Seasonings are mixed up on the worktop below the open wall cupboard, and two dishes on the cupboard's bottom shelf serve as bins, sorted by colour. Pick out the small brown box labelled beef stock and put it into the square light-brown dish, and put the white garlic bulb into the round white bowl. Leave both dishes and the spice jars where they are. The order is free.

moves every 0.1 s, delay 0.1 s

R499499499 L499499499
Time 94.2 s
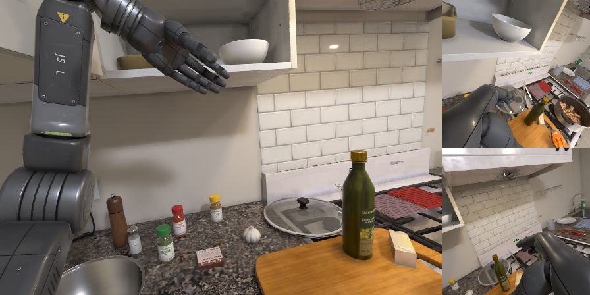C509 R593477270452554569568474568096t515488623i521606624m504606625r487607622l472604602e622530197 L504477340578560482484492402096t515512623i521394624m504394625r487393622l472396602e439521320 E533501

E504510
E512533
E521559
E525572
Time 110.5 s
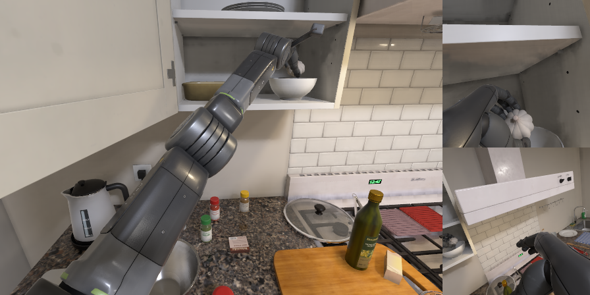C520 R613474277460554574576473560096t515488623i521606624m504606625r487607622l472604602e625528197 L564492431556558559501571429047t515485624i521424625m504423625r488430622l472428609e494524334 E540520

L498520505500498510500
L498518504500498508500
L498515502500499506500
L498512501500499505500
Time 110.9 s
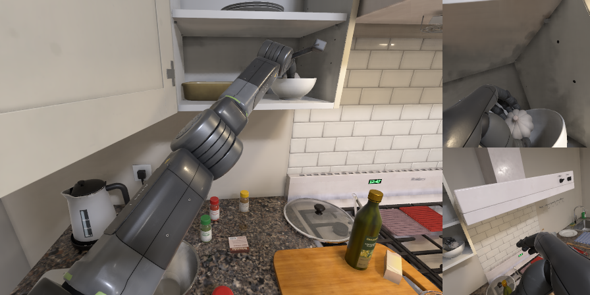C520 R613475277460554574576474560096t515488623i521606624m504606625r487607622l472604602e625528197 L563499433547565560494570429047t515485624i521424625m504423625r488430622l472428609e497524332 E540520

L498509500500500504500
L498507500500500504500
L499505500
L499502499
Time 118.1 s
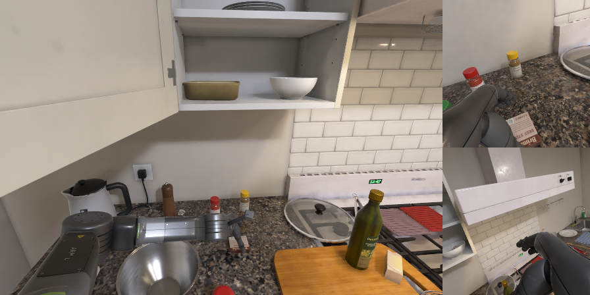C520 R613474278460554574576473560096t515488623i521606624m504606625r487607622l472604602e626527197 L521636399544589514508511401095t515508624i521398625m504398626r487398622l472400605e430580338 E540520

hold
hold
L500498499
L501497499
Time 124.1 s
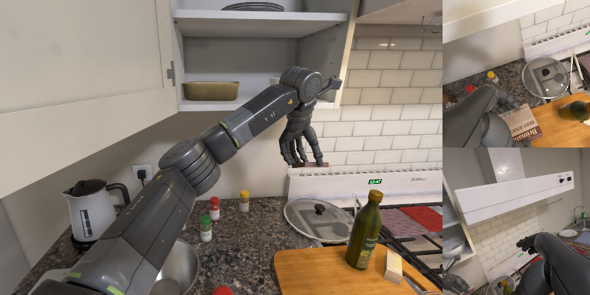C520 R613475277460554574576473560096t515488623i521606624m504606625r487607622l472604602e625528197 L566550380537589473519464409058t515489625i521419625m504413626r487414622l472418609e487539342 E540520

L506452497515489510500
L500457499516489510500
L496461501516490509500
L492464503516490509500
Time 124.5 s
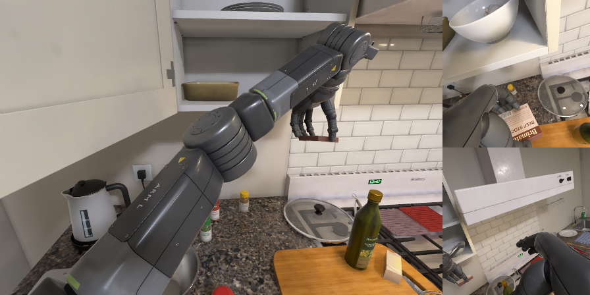C520 R613475277460554574576473560096t515488623i521606624m504606625r487607622l472604602e625528197 L568532381527596496537486408058t515489625i521419625m504413626r487414622l472418609e502522329 E540520

L488467505516491509500
L485468507516491509500
L482470509516491509500
L478471512516491509500
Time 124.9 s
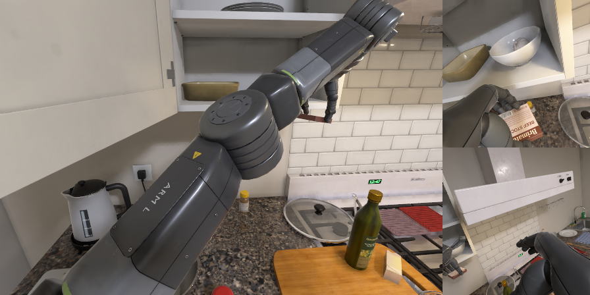C520 R613475277460554574576473560096t515488623i521606624m504606625r487607622l472604602e625528197 L564519384513597519549511413058t515489625i521419625m504413626r487414622l472418609e510515318 E540520

L474471516517491509500
L470472520517491510500
L467473523516491510500
L464474525515491510500t498483498i499505500m500508498l501500500
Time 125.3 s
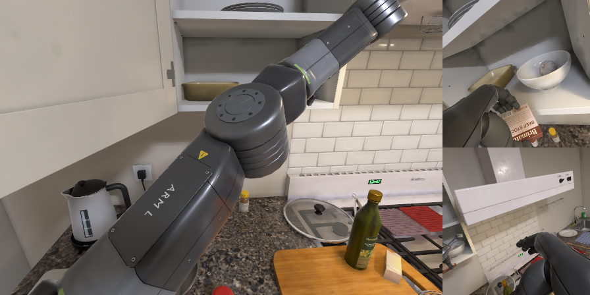C520 R613475278460554574576473560096t515488623i521606624m504606625r487607622l472604602e625528198 L553507392497591542555536425058t515489625i521419625m504413626r487414622l472418609e512513315 E540520

L462474528515492510500
L459475530515492510500
L457478531514492509500
L458481530513493508500
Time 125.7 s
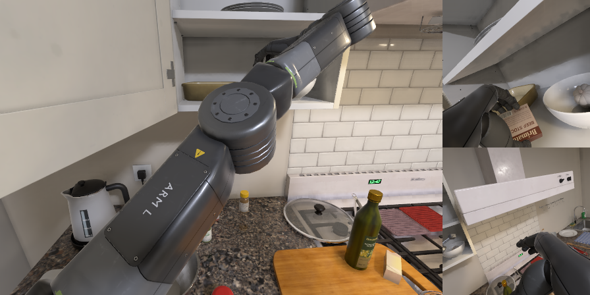C520 R613475277460554574576473560096t515488623i521606624m504606625r487607622l472604602e625528197 L538497404479579557557558441058t515489625i521420625m504413625r487414621l473418609e509513317 E540520

L462484527511494507500
L469488521508496506500
L476492515505497504500
L484495509504498503500
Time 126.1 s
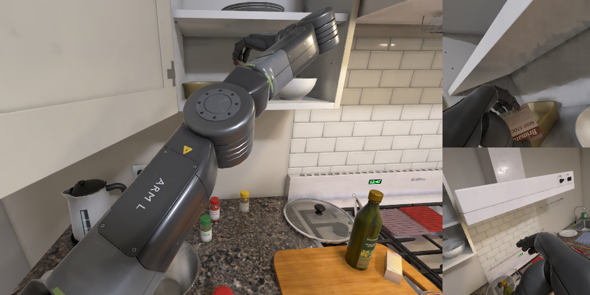C520 R613475277460554574576473560096t515488623i521606624m504606625r487607622l472604602e625528197 L524491414467568565554570454058t514489625i521420625m504413625r487414621l473418609e503514322 E540520

hold
L497499500
hold
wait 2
L494497505503500499500
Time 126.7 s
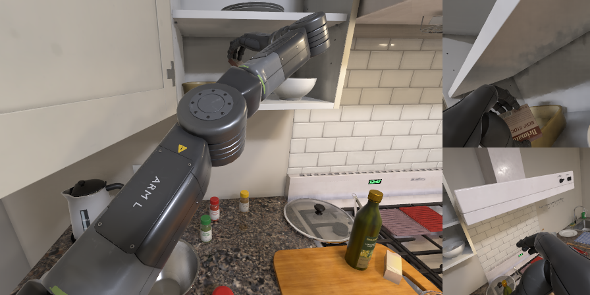C520 R613475277460554574576473560096t515488623i521606624m504606625r487607622l472604602e625528197 L521490416465566567554572456058t514489625i521420625m504413625r487414622l473418609e500514324 E540520

L488495513507500499500e495500504
L480493521512499499500e490501509
L474493527514498499500
L467496529512498499500
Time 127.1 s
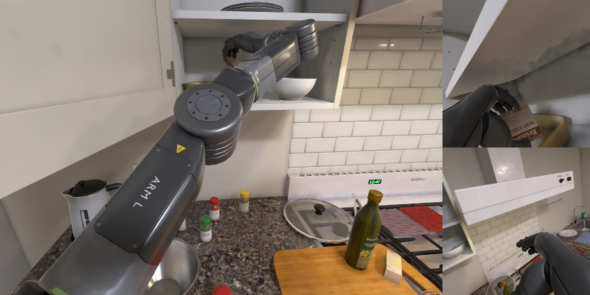C520 R613475277460554574576473560096t515488623i521606624m504606625r487607622l472604602e625528197 L517488422465558573555576465058t514489625i521420625m504413625r487414621l473418609e498514326 E540520

L463500527508497499500
L465504519502497497500
L470509511497497495500
L477513505492499493500
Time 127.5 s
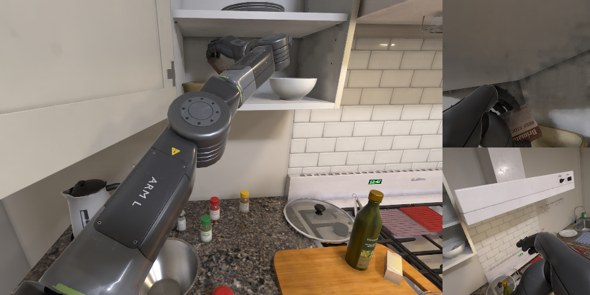C520 R613475277460554574576473560096t515488623i521606624m504606625r487607622l472604602e625528197 L504489432464554576558577473058t514489625i521420625m504413625r487414622l473418609e494517329 E540520

L482517501490500491500
L488519499489501488500
L491520498489501486500
L496520498489502485500
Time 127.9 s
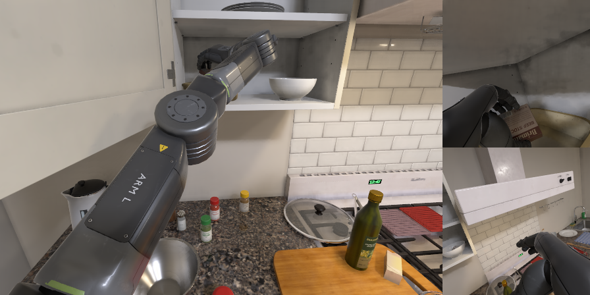C520 R613475277460554574576473560096t515488623i521606624m504606625r487607622l472604602e625528197 L498496433472568568568564464058t514489625i521420625m504413625r487414622l473418609e490516331 E540520

L499520498490503485500
L500517498492503487500
L499514498493503488500t500483498i500504500
L498510499495502491500
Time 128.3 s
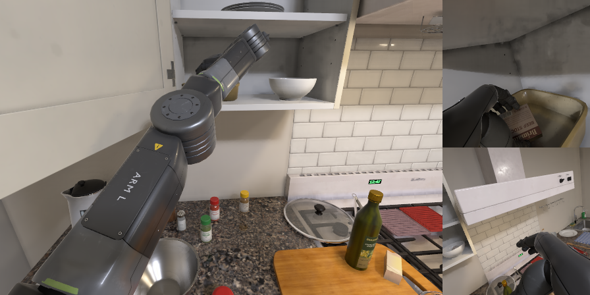C520 R613475277460554574576473560096t515488623i521606624m504606625r487607622l472604602e625528197 L498504433487579560576547455058t514489625i521420625m504413625r487414622l473418609e488516332 E540520

L499507499497501493500
L500504499
hold
hold
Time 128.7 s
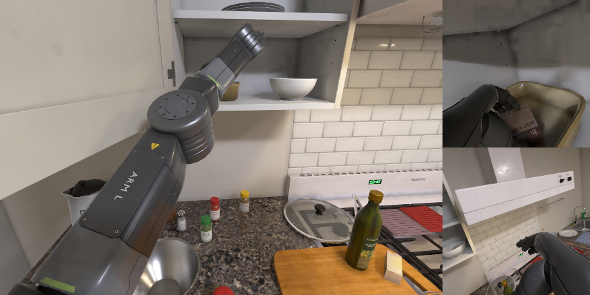C520 R613475277460554574576473560096t515488623i521606624m504606625r487607622l472604602e625528197 L499508433496583556580536452058t515489625i521420626m504413625r487414622l473418609e487516332 E540520

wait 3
L498498498t499491499i500502500m500504499r500502500l499500500
Lt499500500i500500501m500501500r500500501l500499500
Lt500501500i500499500m500499500r500499500
Lt500501500i500498500m500498500r500498500l501498500
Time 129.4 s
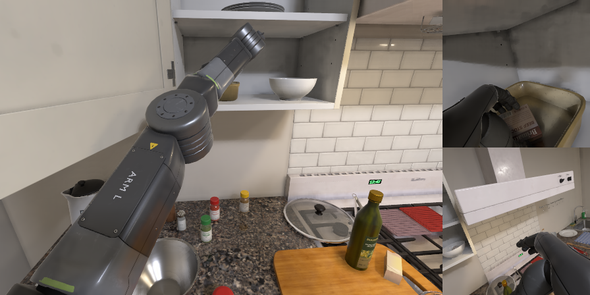C520 R613475277460554574576473560096t515488623i521606624m504606625r487607622l472604602e625528197 L499508433496583556580537452059t515490624i521420626m503412625r487413622l472417609e487516332 E540520

Lt500502500i500497499m500498500r500498499l501497500
Lt500505500i500493500m500496500r500496500l500494500
L499499499t500509500i500489500m500492500r500492500l500490498
Lt500508500m500494500r500495500l500492498
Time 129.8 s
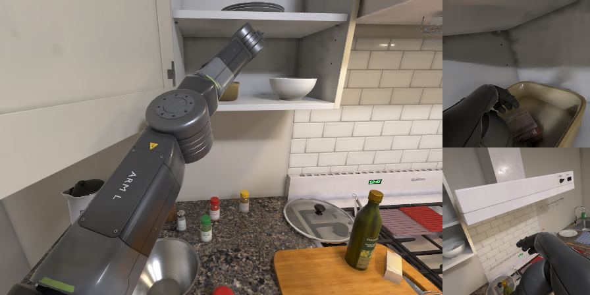C520 R613475277460554574576473560096t515488623i521606624m504606625r487607622l472604602e625528197 L498508433496583556580537452064t515492625i521416626m503410625r487410621l473413609e487516332 E540520

Lt500507499m501498500r500499500
Lt499506499m501502500
L500498499500500502500t499506499
L499494499502499506500t499506500
